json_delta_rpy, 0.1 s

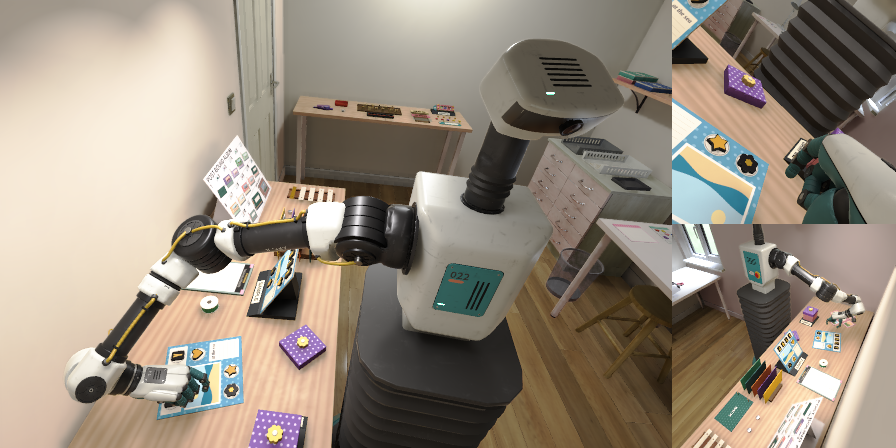R 130 -526 77, -9 23 -97, -35 90 24, 42, tips 15 8 119, 15 87 120, 7 43 74, -10 40 66, -22 39 59. Base. Camera 495 -191 888, -81 -8 -59, -16 98 9

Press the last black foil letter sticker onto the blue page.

{"arm": {"position": {"x": 4.8, "y": 4.6, "z": 3.7}, "rotation": {"roll": 0.7, "pitch": 0.4, "yaw": 0.1}, "grip": 0.45}}
